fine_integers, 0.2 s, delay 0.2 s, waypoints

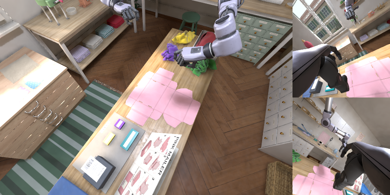R 339 -92 1190, 14 60 -79, 15 78 61, 33, tips 16 13 111, 24 79 112, 5 44 75, -11 40 66, -27 38 59. L 495 293 1164, 4 -22 -97, -20 95 -23, 33, tips 15 -13 111, 24 -79 112, 5 -44 74, -11 -41 66, -27 -38 59. Base. Camera 1001 378 1669, -42 -26 -87, -49 87 -2
33937,-9182,119042,2842,28800,9819,3339,1552,1316,11142,2381,7942,11219,500,4368,7460,-1126,3963,6609,-2709,3781,5940,49515,29251,116412,-3170,30905,-3569,3294,1539,-1346,11126,2379,-7923,11246,500,-4359,7414,-1135,-4056,6588,-2703,-3755,5935,0,0,0

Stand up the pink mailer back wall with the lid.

32905,-9469,118917,2641,29076,9676,3467,1544,1313,11135,2399,7911,11200,500,4369,7471,-1116,3965,6599,-2670,3760,6012,49616,29184,116919,-2889,30890,-3702,3315,1545,-1325,11123,2432,-7933,11252,500,-4358,7470,-1127,-4073,6600,-2709,-3682,5940,1,1,0
